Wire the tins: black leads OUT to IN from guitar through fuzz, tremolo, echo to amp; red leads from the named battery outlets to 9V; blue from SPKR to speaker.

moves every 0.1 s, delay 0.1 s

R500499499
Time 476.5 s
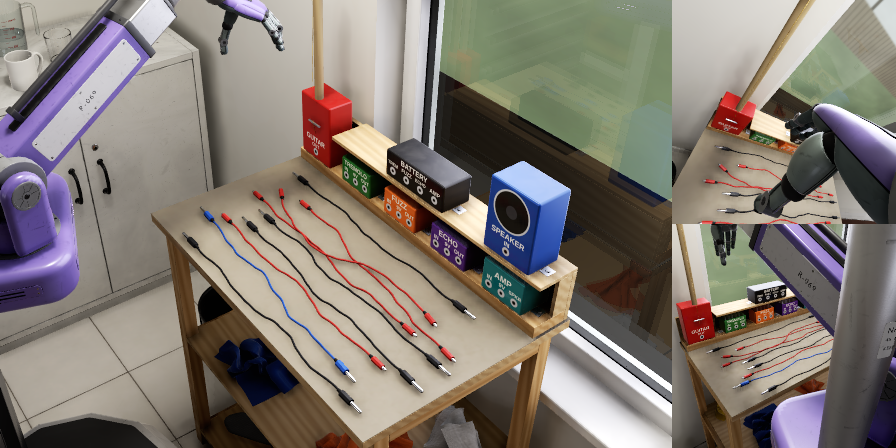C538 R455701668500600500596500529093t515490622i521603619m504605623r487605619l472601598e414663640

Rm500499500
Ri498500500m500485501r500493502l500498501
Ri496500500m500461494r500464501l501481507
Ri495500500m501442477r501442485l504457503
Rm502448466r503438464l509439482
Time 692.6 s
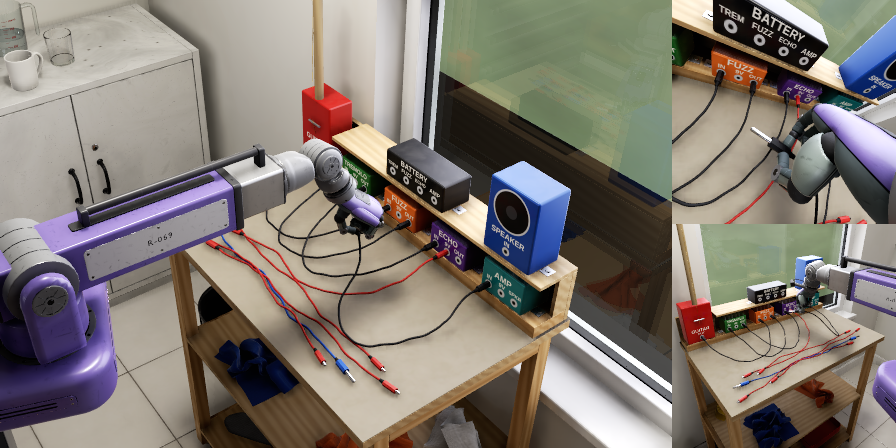C538 R511774597482598506598517512000t518537604i519558603m507533570r492529564l483531556e472720572

R521501486501519503500
R521503487501519502500
R520505488501519502500
R519507488501519502500
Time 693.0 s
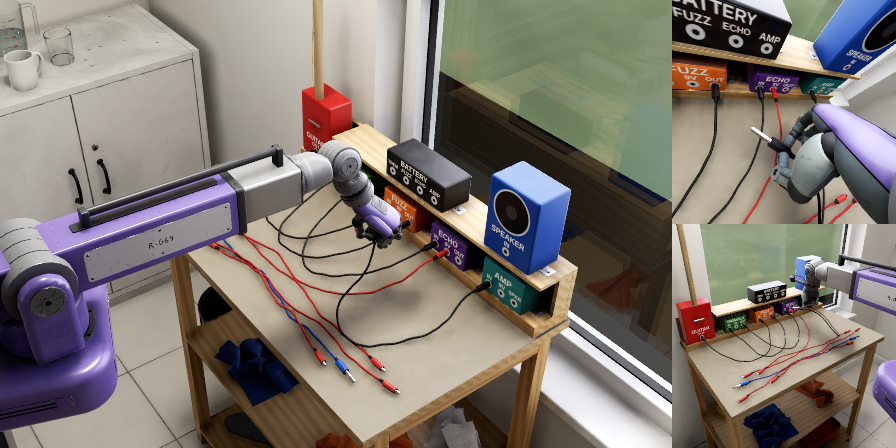C538 R520775593481597513597521486000t518537604i519558603m507533570r492529564l483531556e480720572

R518508488501519503500
R518510489502519503500t505525478i505480486
R518513489502519502500
R517515490502519502500
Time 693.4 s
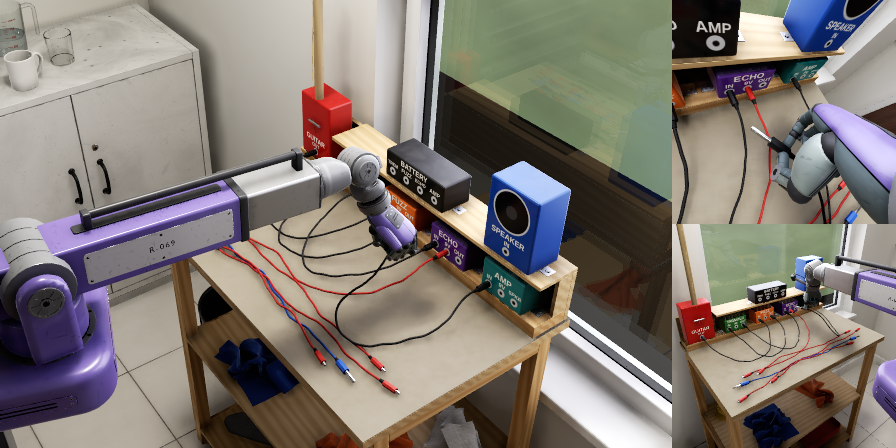C538 R528779589481596521589526461000t518537604i519558604m507533570r492529564l483531556e488723573

R516516490502519502500
R515515491502519502500t503524479i506478483
R515516490502519501500
R515516491502518501500
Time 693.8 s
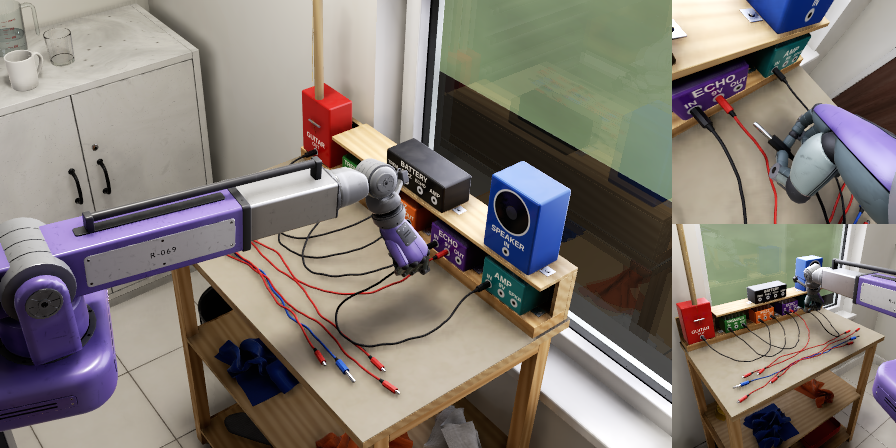C538 R535786586485595528574530440000t520538604i519559605m507533570r492529564l483531556e496728573

R516515494502517501500
R515513499502515501500
R514511504502511501500
R511508506501506500500
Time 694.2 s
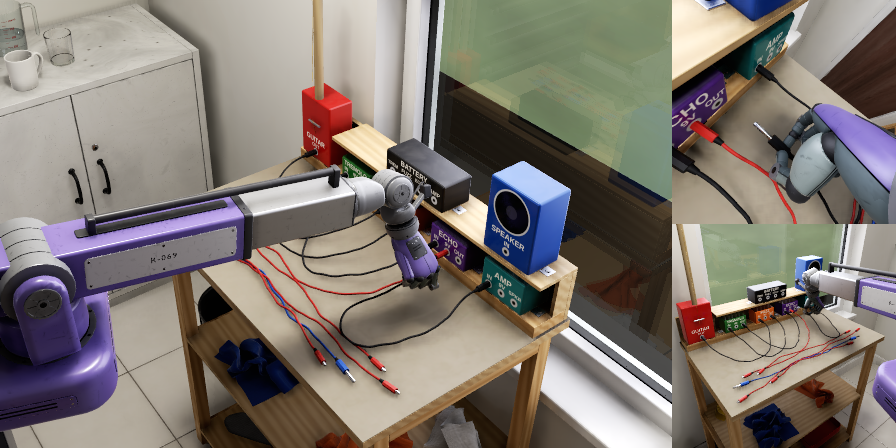C538 R541793584491594534558533425000t520538604i519559605m507533570r492529564l483531556e504734574

R507503504
R502500501
hold
hold
Rt502524480i506478482
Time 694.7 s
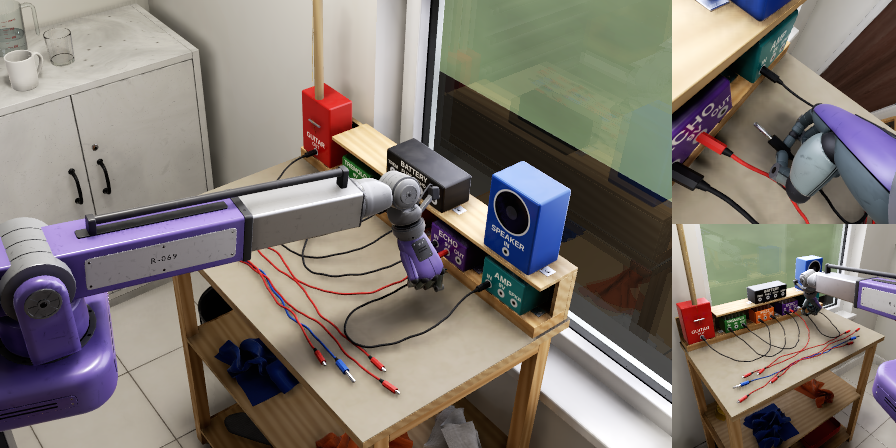C538 R544794586492594534556533424000t520538604i519559605m507533570r492529564l483531556e508736576

hold
R499498499
hold
hold
hold
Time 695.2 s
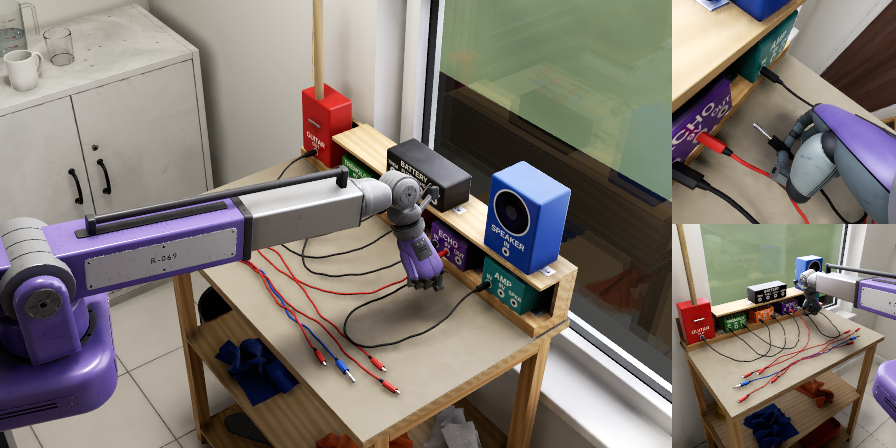C538 R544794586492594534556533424000t519538604i519559605m507533570r492529564l483531556e507736576

R503500501501497501500
R507500504501495501500
R510501507501494500500
R511500508502494500500
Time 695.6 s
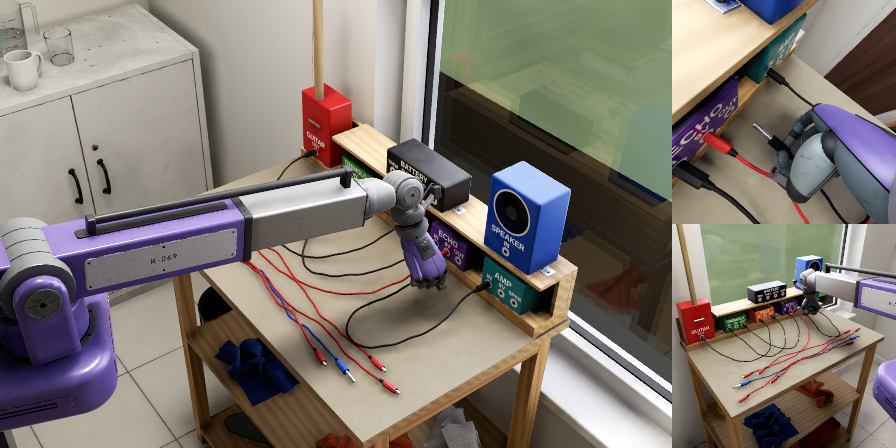C538 R546795588489593535559534426000t519538604i519559605m507533570r492529564l483531556e509736576

R511500507
R510499506501497500500
R507499504
R505499503
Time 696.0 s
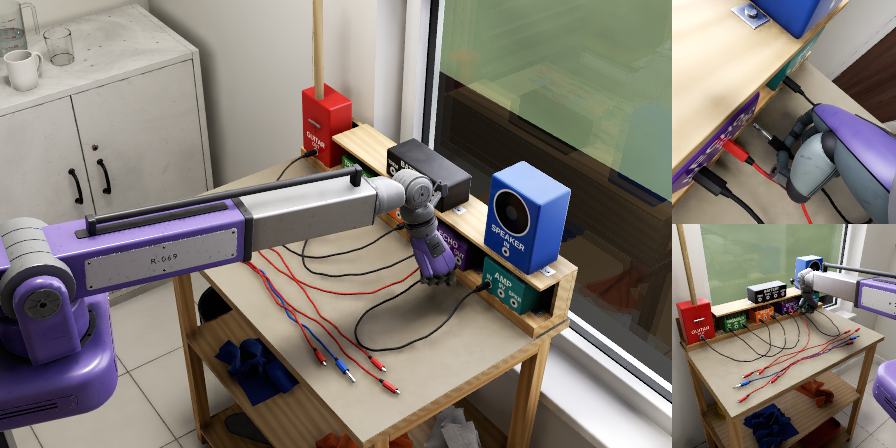C538 R550795591487593535563535431000t519538604i519559605m507533570r492529564l483531556e514736578

R505499503
R504498503
R502498501
Rt502523481i506478481
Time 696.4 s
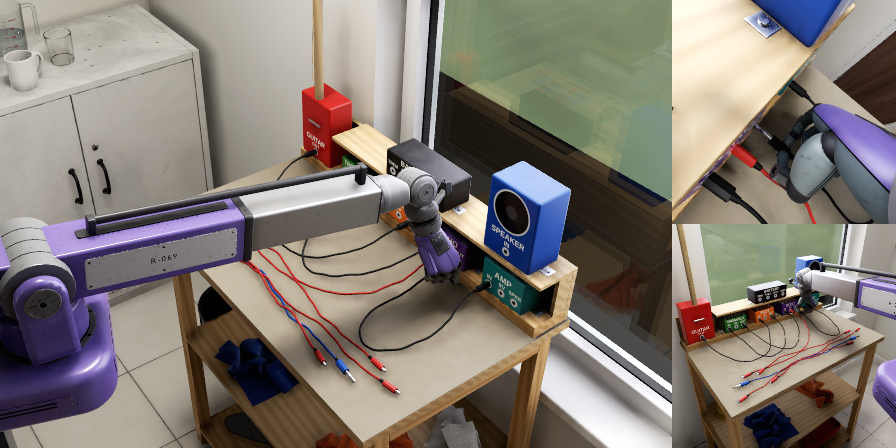C538 R552795593487593535563535431000t519538604i519559605m507533570r492529564l483531556e516736580

hold
hold
R503497500
R506496502501500500500
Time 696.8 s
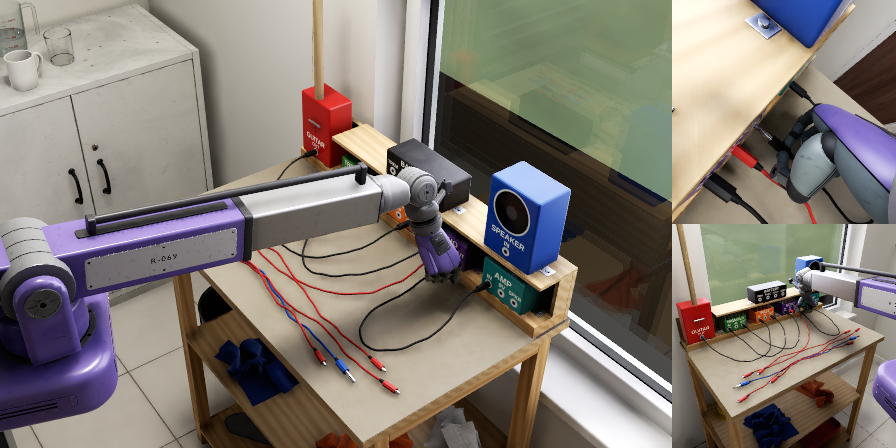C538 R552795593487593535563535431000t519538604i519559604m507533570r492529564l483531556e516736580

R508497504502501499500
R508498505
R508498505501503499500
R508498506501504500500
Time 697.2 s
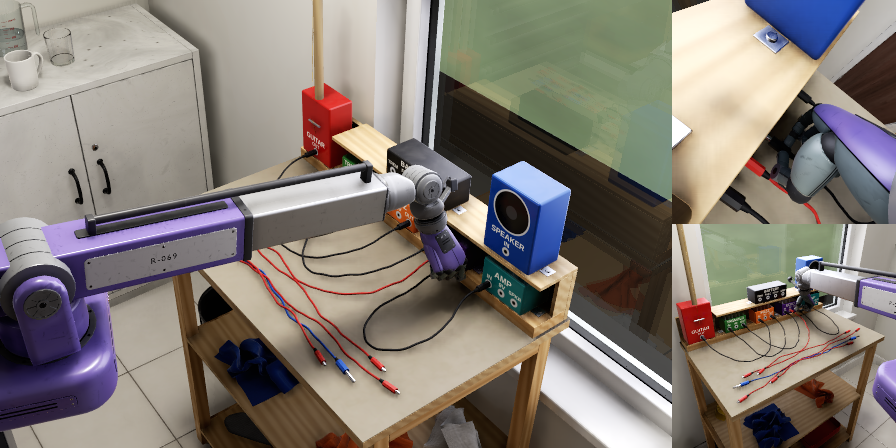C538 R556794595488592537562536430000t519538604i519559604m507533570r492529564l483531556e519736581

R508498505500506501500
R508498506499506501500
R507499505499504501500
R506499504
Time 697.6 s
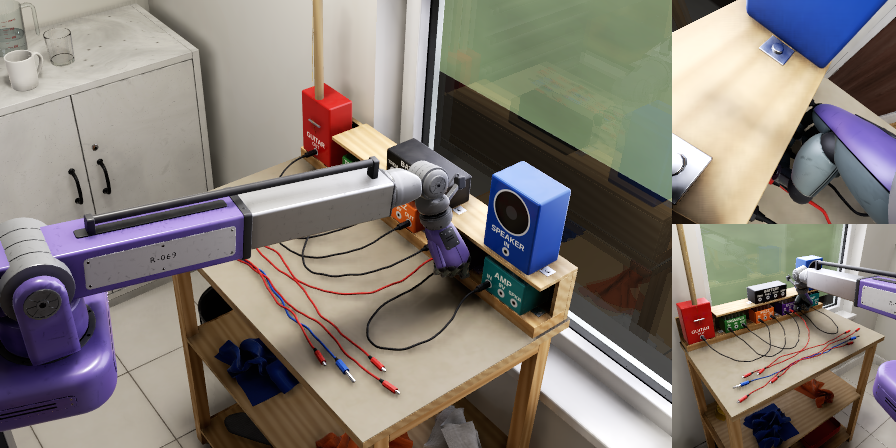C538 R558794596490592537556536426000t517538604i519559604m507533570r492529564l483531556e522736584

R505499503500501500500
R504499503
hold
hold
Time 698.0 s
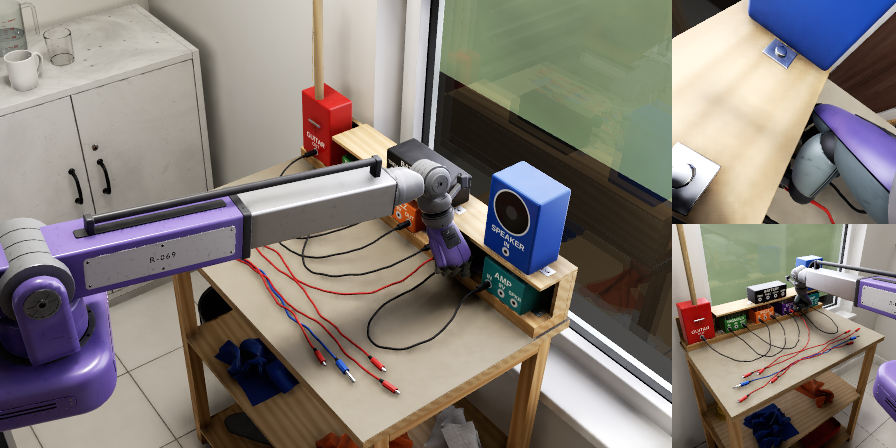C538 R559794597490592537555536424000t516538603i519559605m507533570r492529564l483531556e524736585

R503499502500499500500t503513492i503487492r500500499
R502499501t501500500i500499500r500500499l500500499
Rt500499500i500501500r499500500l499500500
R500500500r499500500l500500501
R499500499t500499499i500500499r500500501l501500501
R497499497r501500500l501500500
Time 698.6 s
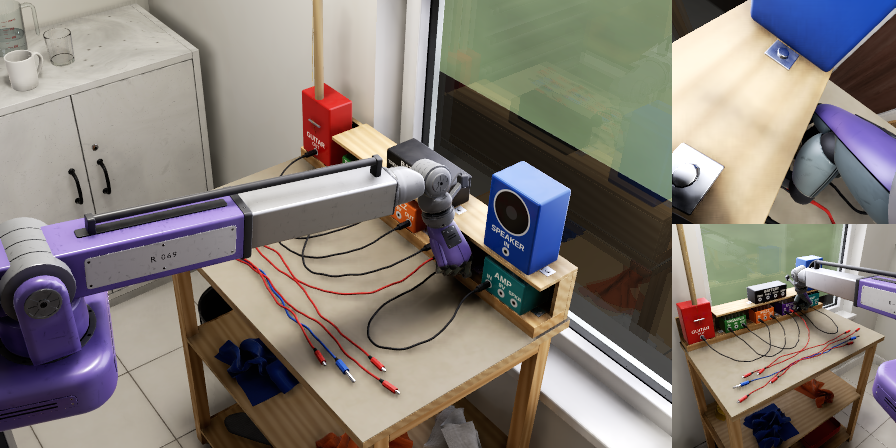C538 R559794597490592537555536425000t516536604i518562605m507533570r491528564l482531556e524736585

R495497496t500495501i499503500m500500501r500500501l501500501
R493495495t501494501i499504500m500502505r500500504l500500506
R493493494t502495500m500501510r499502509l500499507
R492490493t502499500i500501500m500501507l500500506
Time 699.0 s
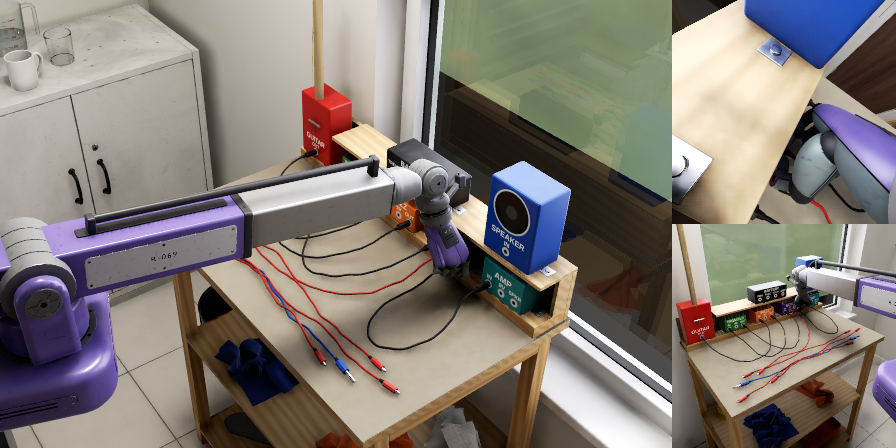C538 R557793596490592537555536425003t516531605i518565605m507534573r492528567l482531559e522735584

R488486491500498500500m499502510r500501505l500500506
R482484490499495500500m499502507r500501505l500502507
R476487495499491499500m499502507r500501503l500502506
R471492502498488499500m500501503r500501503
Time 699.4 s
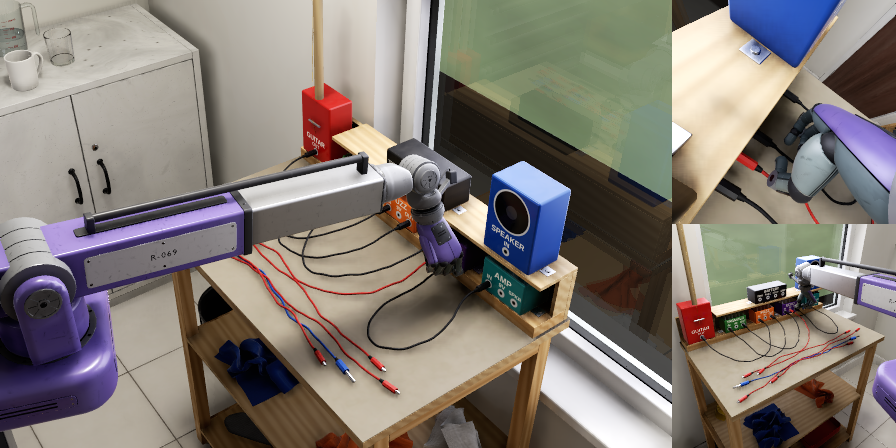C538 R552788593489593536559535427004t518531604i518565605m506535584r492530576l482531567e517731581

R467497508498484499500m500501502l500501502
R464499511497482499500
R463500512497481499500
R462501513498480498500l500500501
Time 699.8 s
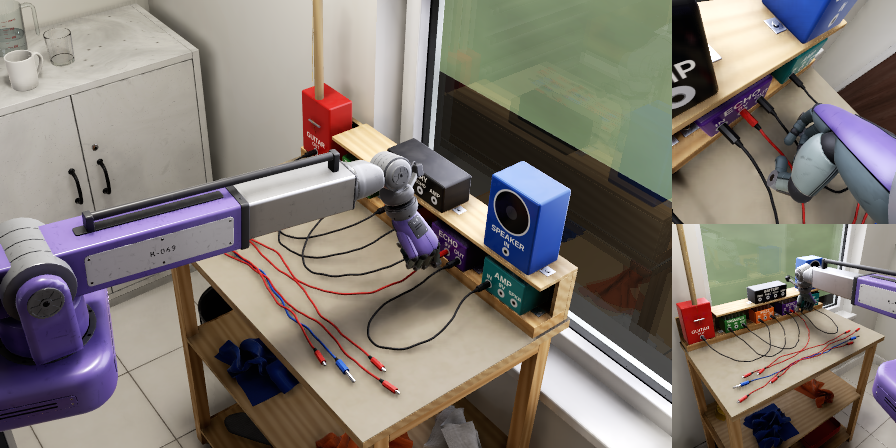C538 R538787596483594529574532441004t518531604i518565605m506536586r492531578l482532570e504730581

R462501513498481498500
R462501513498481498500
R462501514498481498500
R463502514499480498500
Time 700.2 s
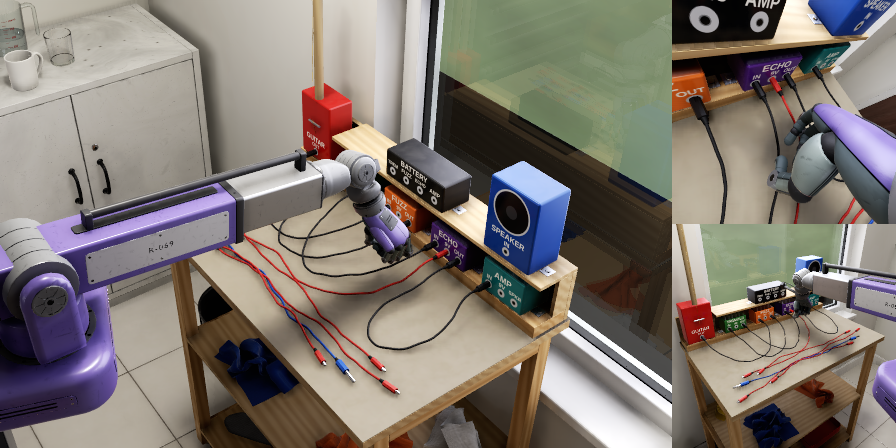C538 R523788602479596521589527463004t518531604i518565605m506536586r492531578l482532570e488731583

R463502515499481498500
R463501515499481497500
R463501516499481497500
R463501516499481497500
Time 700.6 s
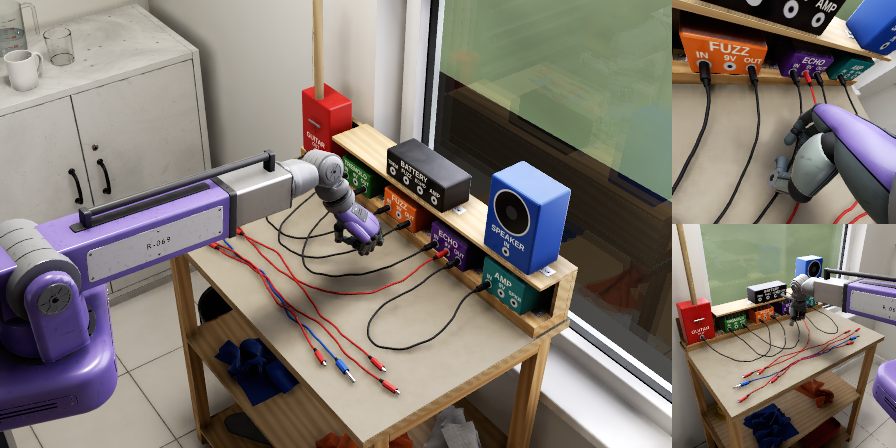C538 R507789608479597512597523488004t518531604i518565605m506536586r492531578l482532570e474732585

R464502517499481497500
R464502517499481497500
R464502516500481498500
R463501516500481498500
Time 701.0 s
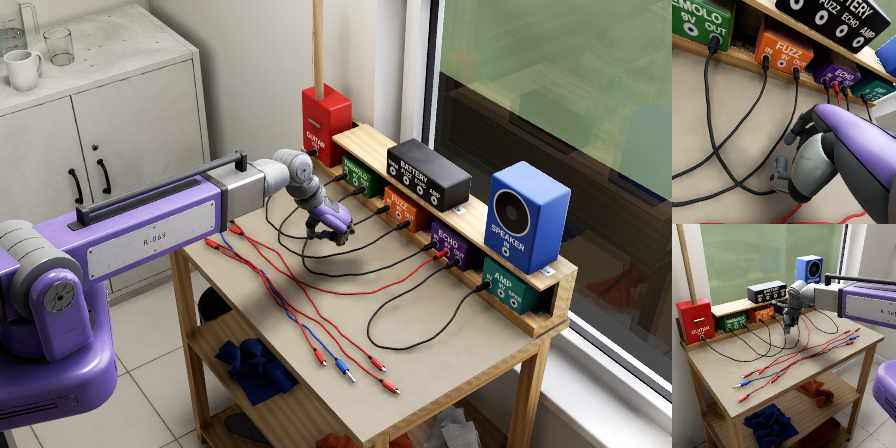C538 R493791615481598505597518514004t518531604i518565605m506536586r492531578l482532570e460733587

R463501516500481497500
R463502517501481497500
R463502516501481497500
R463501516501481497500
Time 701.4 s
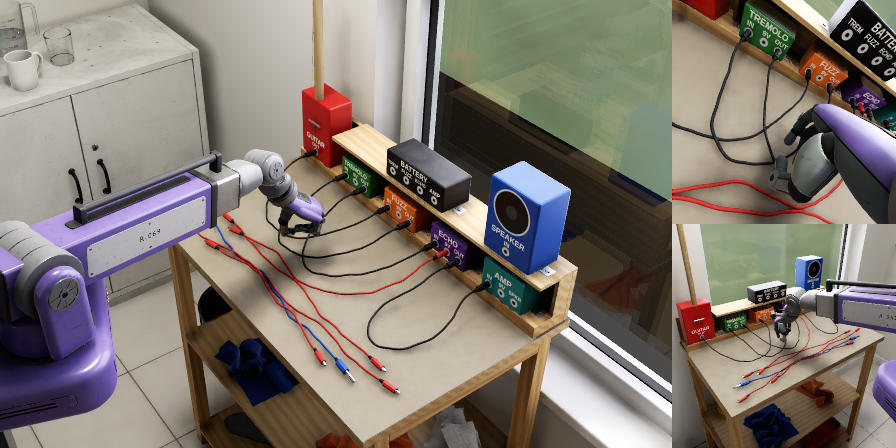C538 R478792622485599500591514539004t518531604i518565605m506536586r492531578l482532570e447734588

R463501516501480497500
R463502516501481498500
R463503516502481498500
R465503516502481498500
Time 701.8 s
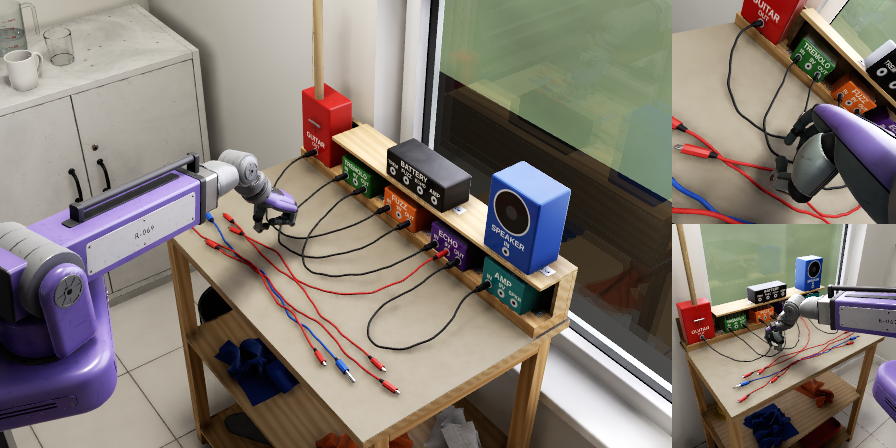C538 R463793628489599497577510563004t518531604i518565605m506536586r492531578l482532570e436736589

R467504517502482498500
R471505516502485498500
R478509510502489499500
R485512503501494500500
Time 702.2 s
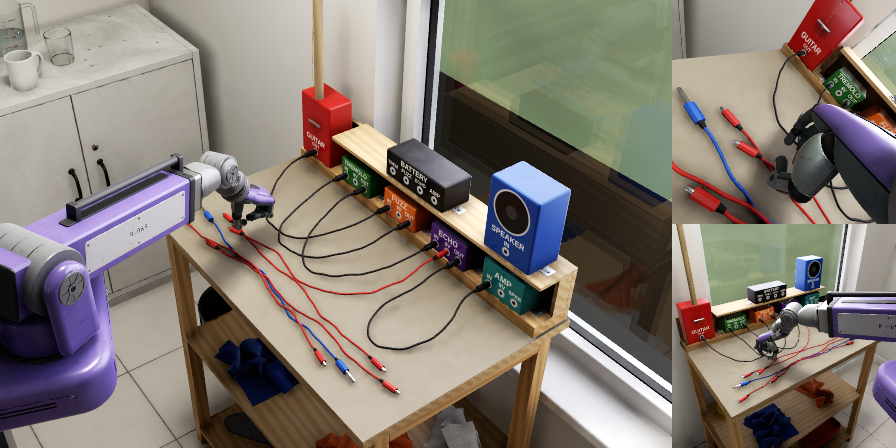C538 R450795635494600497560506579004t518531604i518565605m506536586r492531578l482532570e428738590

R492509500
hold
hold
hold
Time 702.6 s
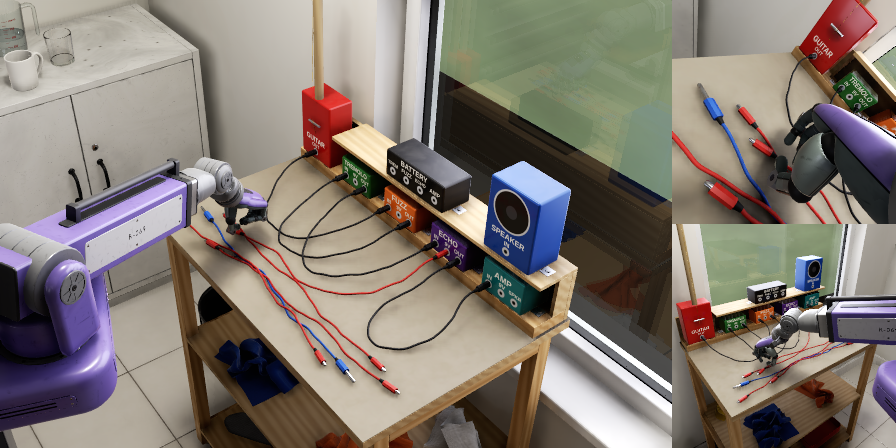C538 R447798636494600497558506581004t518531604i518565605m506536586r492531578l482532570e425741590

R501499499500499500500
R500500499
R499502501503500498500
R497505503505501497500
R495508503504501497500
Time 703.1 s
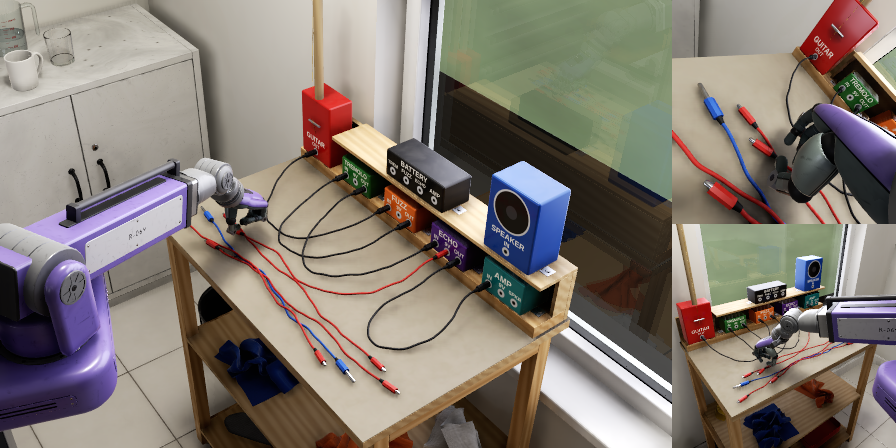C538 R447799636495600498557504582004t518531604i518565605m506536586r492531578l482532570e425742590

R495511503
R496512501
R498511501
R499510500
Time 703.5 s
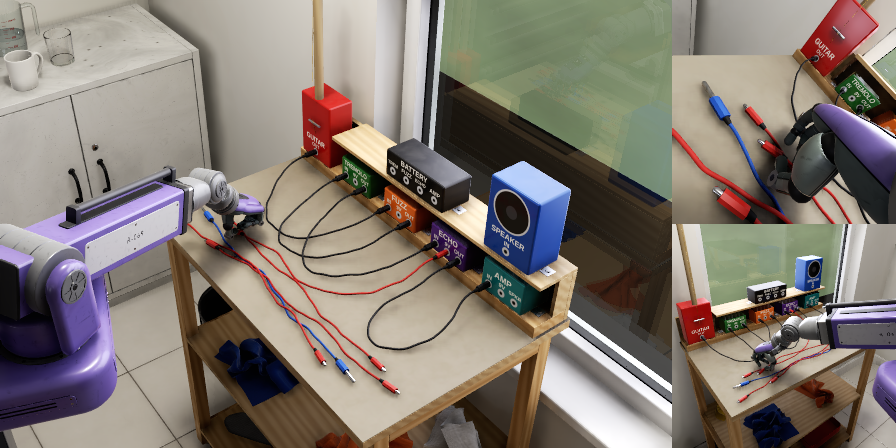C538 R445803638498600502558500582004t518531604i518565605m506536586r492531578l482532570e422746590

R500508499t500501500i500498500
R498504497t500501499i500498499
R497502494t500504498i500496499m500499498r500499497l501500498
R497502495m500498496r500499496l502499496
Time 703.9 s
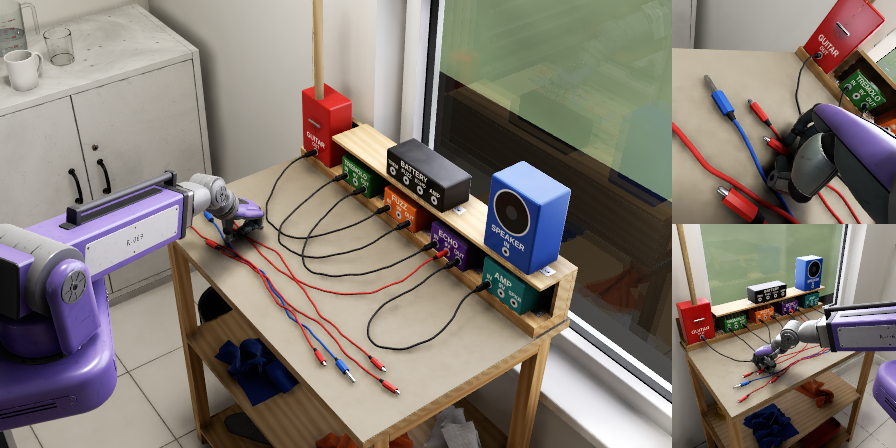C538 R445806638498600502558500581003t518532604i518564604m506536586r492531578l482532570e422748590

Rm500498496r500499496
Ri500498500m500498496r500499496l501499496
Rt500502500i500498499m500498496r500499496l501499496
Ri500497499m500499496r500499496l501499496
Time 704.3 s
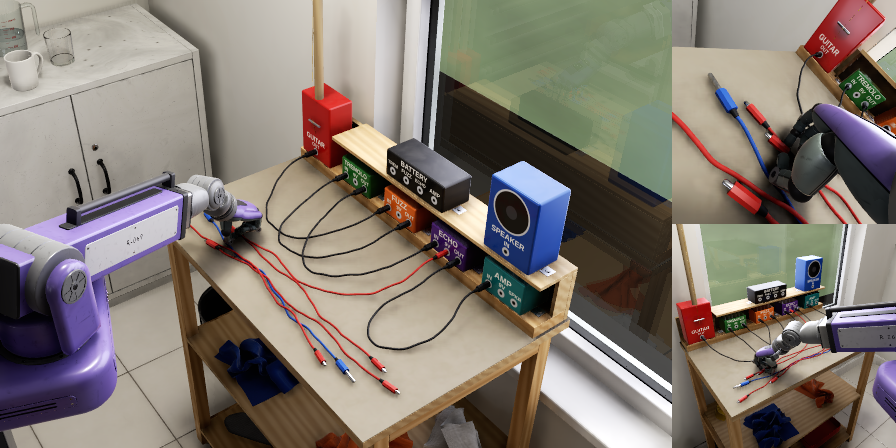C538 R444806637497600502558500581000t518535602i519562603m506534582r492530575l483531566e421748589

Rt500503499m500499496r500499496l501500497
Rt500503499i500497499m500499496r500499496l501500498
Rm500499496r500499496l500500498
Rt500503499r500500496
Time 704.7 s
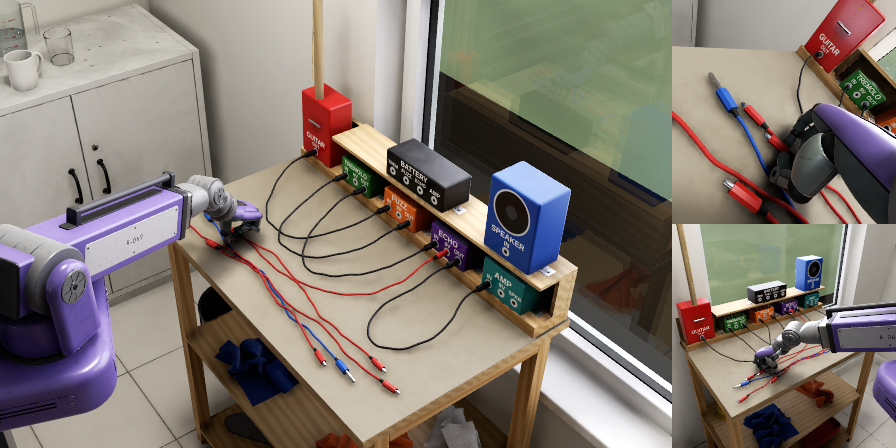C538 R444806637497600502558500581000t518536603i519560603m506533577r492529570l483530561e421748589

Ri500497499m500500497l500501499
Rr500500497
Rr500500497
Rl501500500
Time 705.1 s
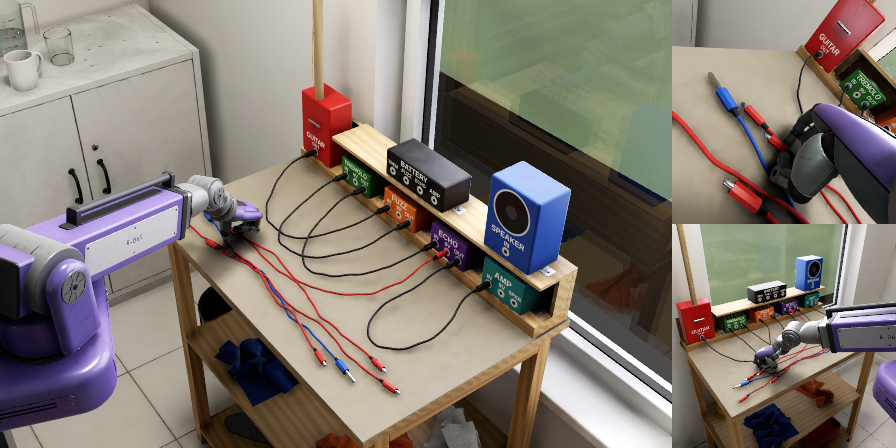C538 R444806637497600502558500581000t518537603i519560603m507532574r492529567l483531559e421749589

Rt500503499
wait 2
R501499499t501509496i502491496m500501501r499501500l500500502
R501497499t502517490i503484490m500501502
R500493499t503523484i505478483m500501500r499501499l501500501
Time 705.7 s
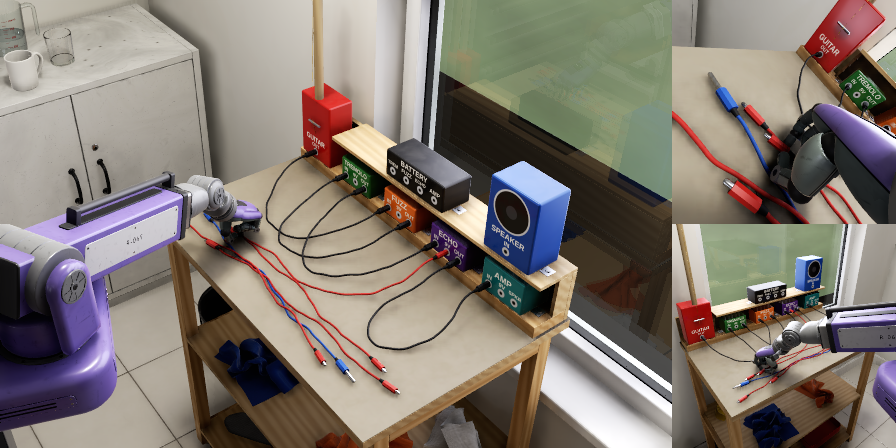C538 R444806637497600502558500581000t518537603i519560603m507532573r492529566l483531559e421748589

R501490500t504523484m500500498r500500497l501500499
R507485504500502500500t504523484i504479483m500499497r500500496
R514481507500504500500m500499497l501500499
R520476504500509500500
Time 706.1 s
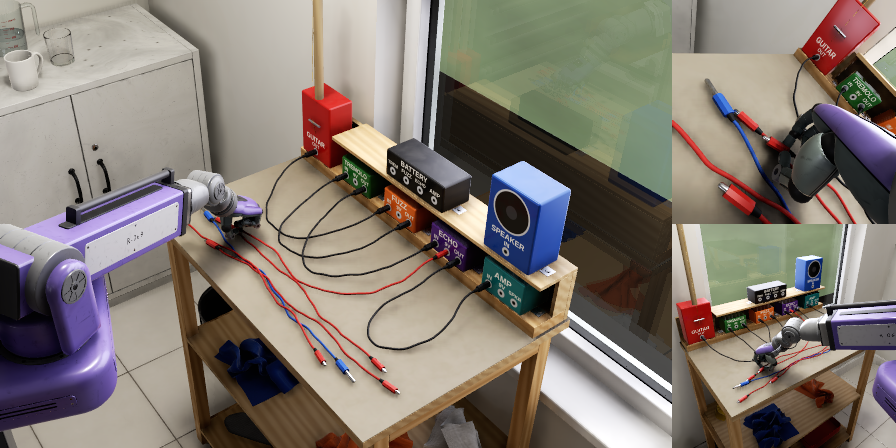C538 R445802637497600502559500581000t517539603i519558603m507533572r492529566l483531558e422746590

R523474496500515501500
R524475489500519501500t505523481
R524477485500520500500
R523479484499520500500
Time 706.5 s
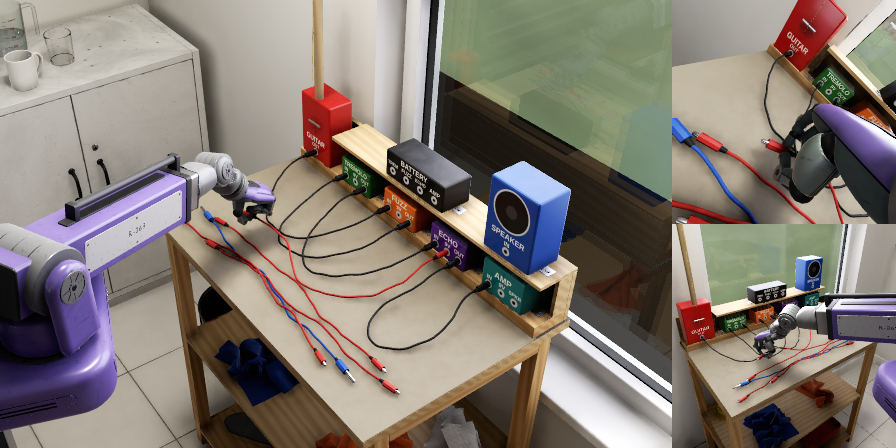C538 R454793637496600502573501569000t516539604i520557602m507532571r492529565l483531557e426738592

R522479483499520500500
R523480483499521500500
R523480483499521500500
R524480485499520500500
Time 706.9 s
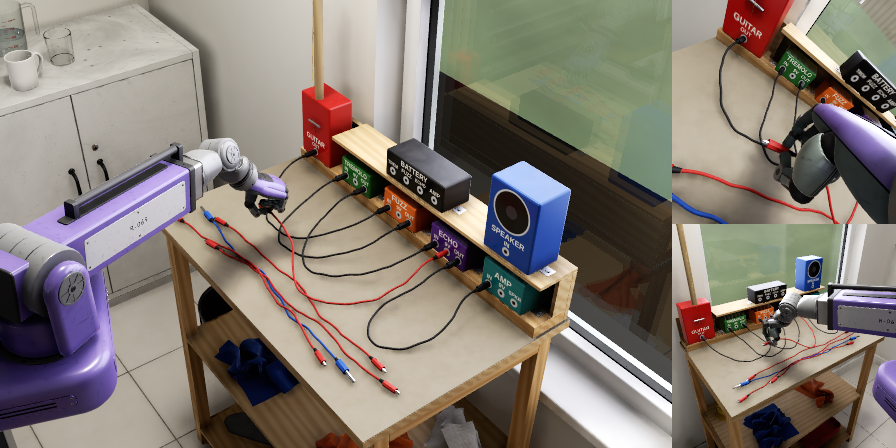C538 R463784631497600503589502546000t515539604i520557603m507532571r492529565l483531557e429731591

R525481486499520501500
R526482487500520501500
R527484488500520500500t506523480i504481484m500500499
R528486488499520500500
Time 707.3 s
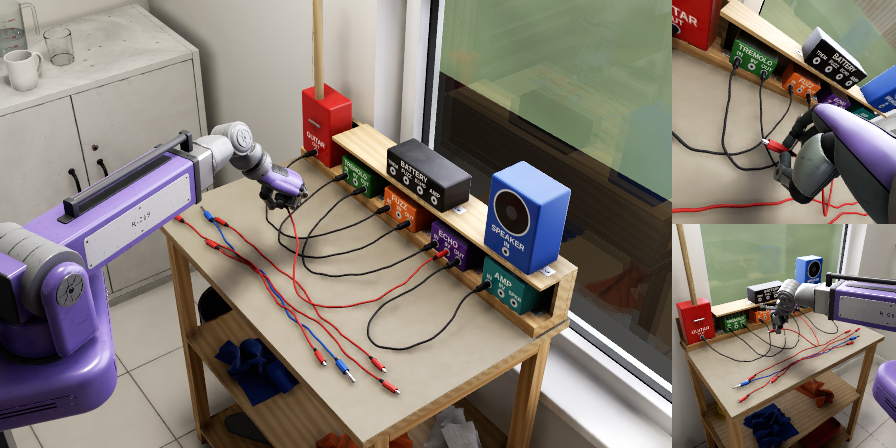C538 R473777625496600503598504518000t515539604i520557603m507532571r492529565l483531557e435724593

R529488488499520501500
R530490488500520501500
R531490488500521500500
R531491488499520500500
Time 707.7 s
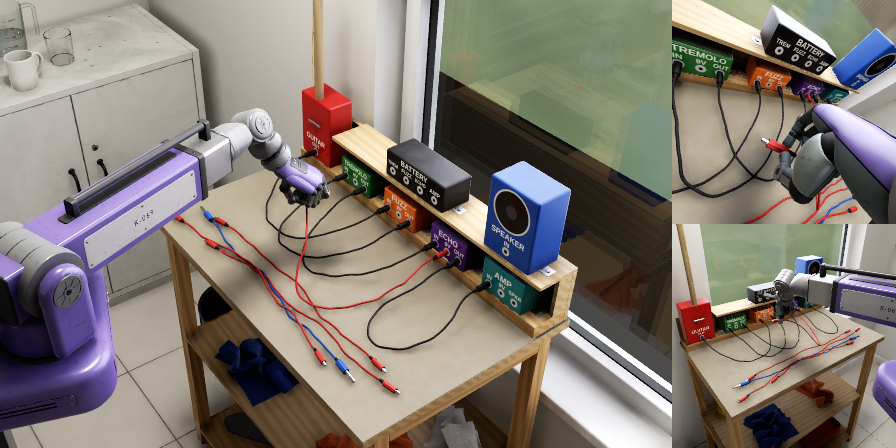C538 R485772621495600504599505490000t516539604i520557603m507532570r492529565l483531557e445720597

R530492488499520500500
R531492487500520501500
R531491488500520501500
R531491488500520500500
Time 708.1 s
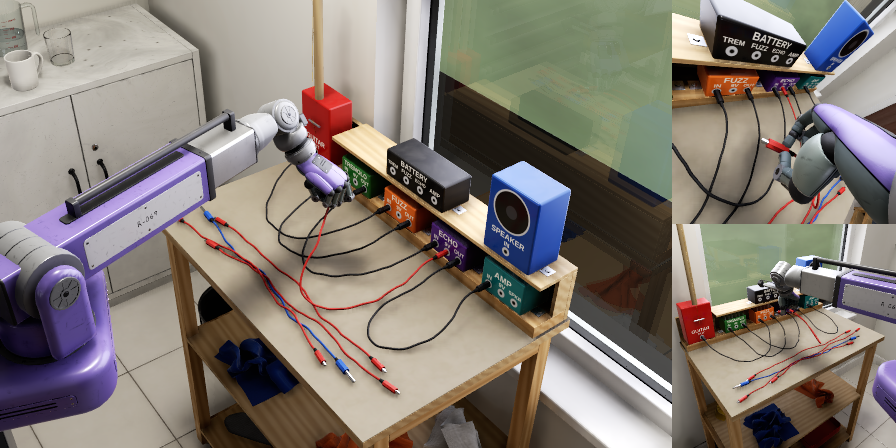C538 R498769616496600505592506462000t516539604i520557603m507532570r492529565l483531557e457717601

R531492489500520500500
R531492488500520500500i504481485
R531493489500520501500
R529495491500519500500
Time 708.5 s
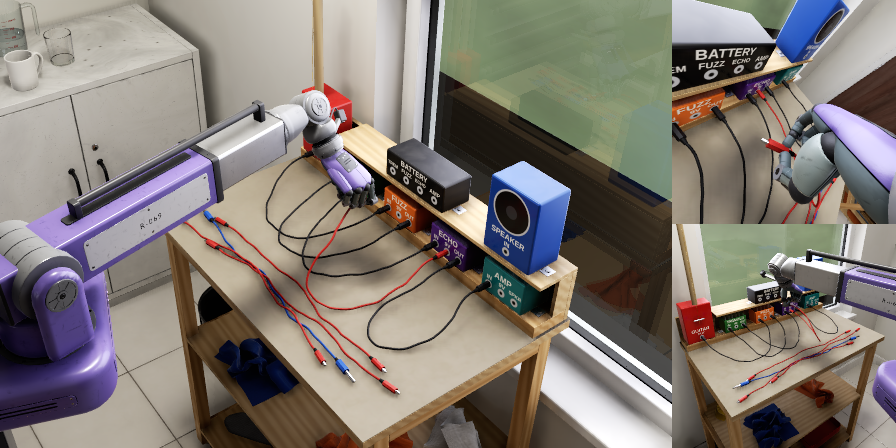C538 R511766612497600507578507438000t516539604i520557603m507532570r492529565l483531557e471715604

R527498495501517500500
R522502502501512500500
R517505506500507500500
R509504505
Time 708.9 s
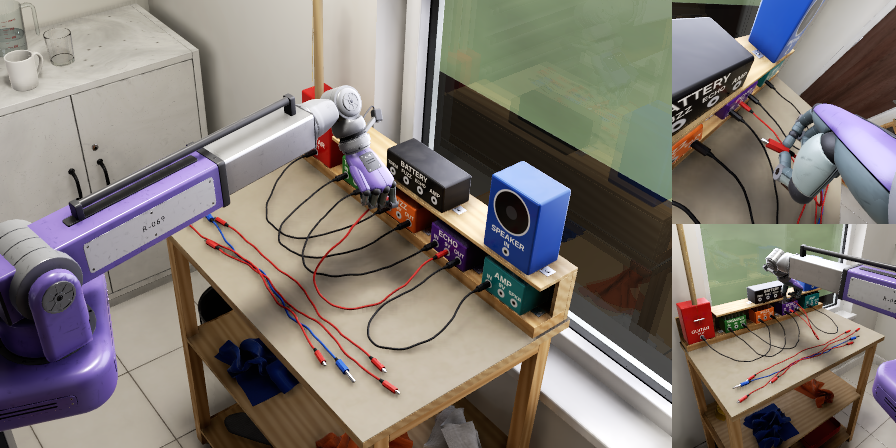C538 R522765610498600508561508421000t516539604i520557603m507532570r492529565l483531557e485714608

hold
hold
hold
hold
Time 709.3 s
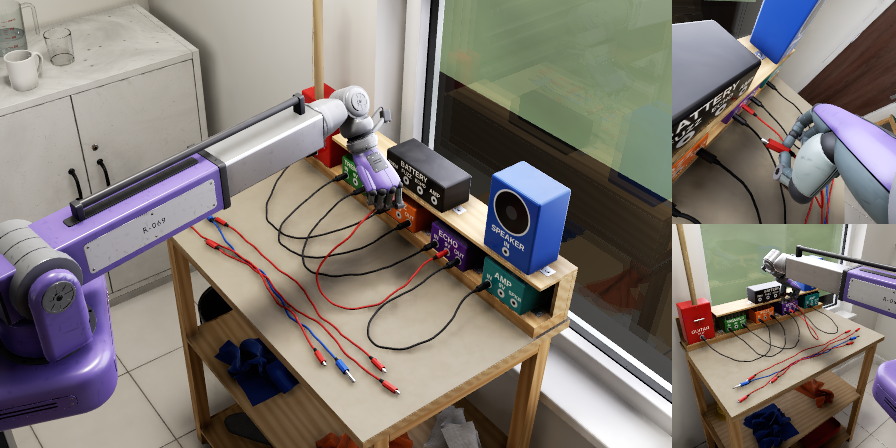C538 R524766612498600508559507420000t516539604i520557603m507532570r492529565l483531557e488715610

R503500502502504501500
R508502505504507502500
R512502508505508502500
R514502510505507502500t506524479i504481486
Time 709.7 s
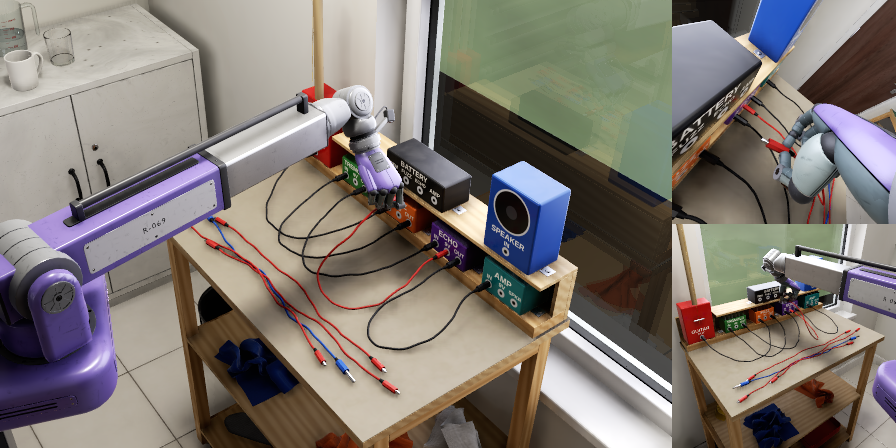C538 R526767613497599510555510417000t516539604i520557603m507532570r492529565l483531557e491715611

R514501511505506501500
R515500510504505501500
R513500508
R511499507502502500500
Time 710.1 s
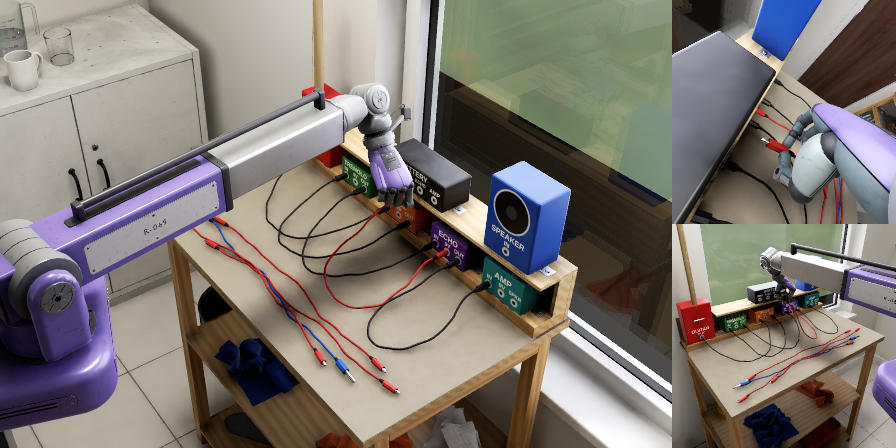C538 R532768618496598517547517413000t516539604i519557603m507532570r492529565l483531557e498715615

R507499505
R505498503
R504499502
R504499502
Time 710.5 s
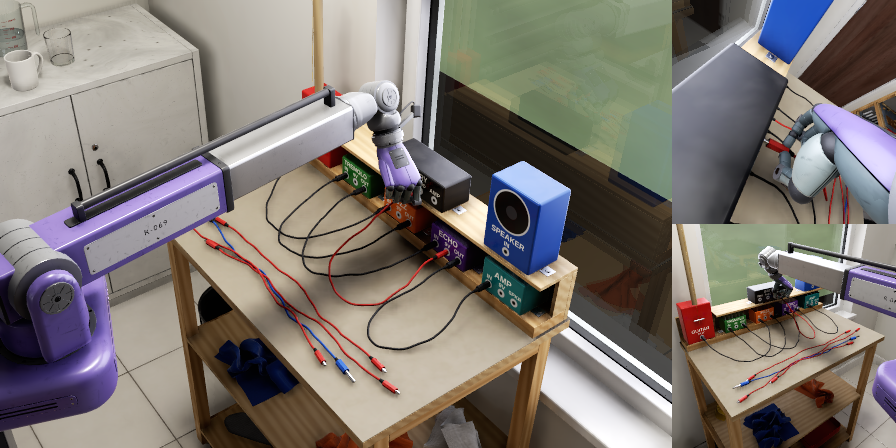C538 R535768621496598519546518413000t516539604i519557603m507532570r492529565l483531557e502714617

R503499501
hold
hold
hold
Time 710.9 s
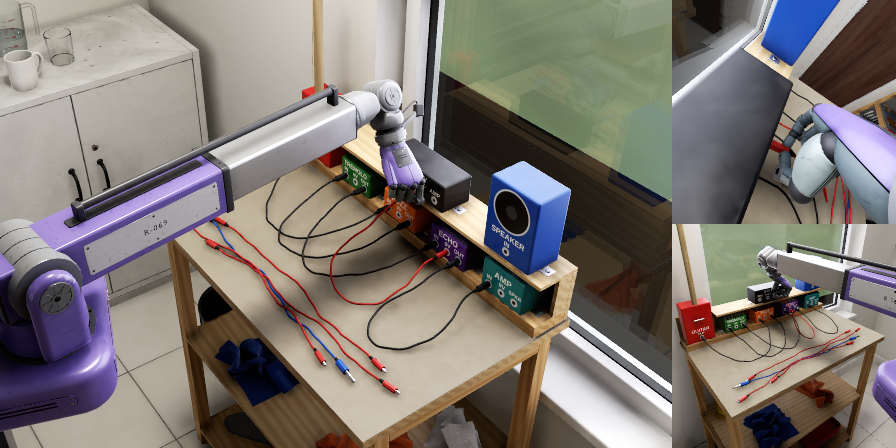C538 R537768622497598519546518413000t516539604i519557603m507532570r492529565l483531557e504715618

R501499501500502501500
R503499502500503501500
R505499503500503500500
R506499503500503500500
R506500504
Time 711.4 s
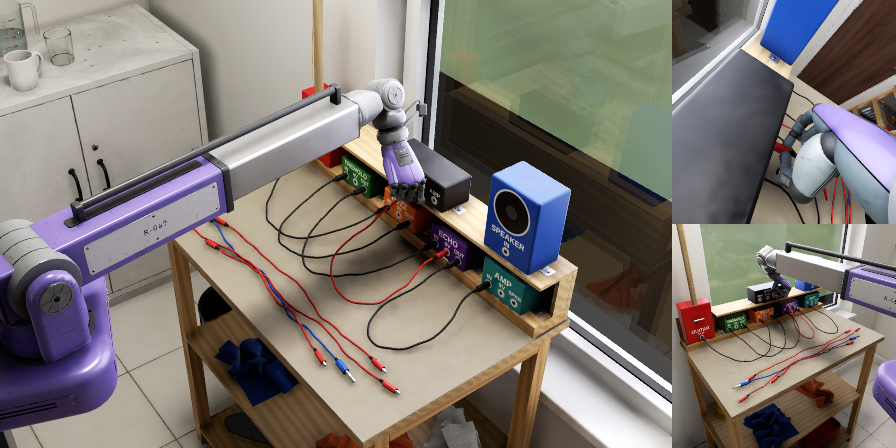C538 R538768622496598519543518411000t515539603i519557603m507532570r492529565l483531557e505715619

R506500504499502501500
R506500504
R506500504500500500500
R506500503t507522482i505480483
